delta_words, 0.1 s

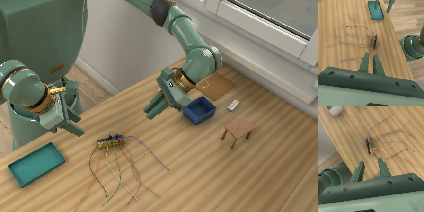R -147 597 490, 50 85 20, 36 1 -93, 39. L 45 589 550, -60 77 -22, -35 0 94, 13. Camera 712, 9 71 70, 99 -12 0

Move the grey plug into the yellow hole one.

done
